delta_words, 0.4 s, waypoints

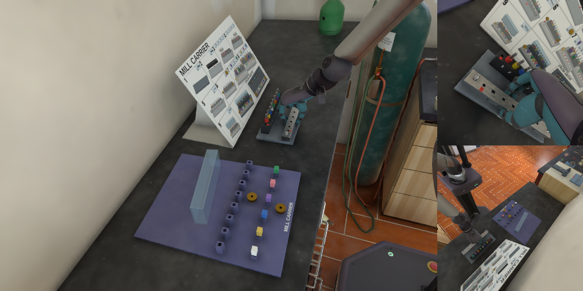R 161 645 789, 2 99 10, -93 -1 37, 22, tips 15 27 125, 24 64 126, 6 65 126, -10 43 56, -22 42 50. Base. Camera 673, -9 68 73, 99 13 0

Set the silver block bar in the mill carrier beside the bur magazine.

R down 2 tipaway 0 open 16t500493500i500511500m500508500r500499504l500498505 B500500500
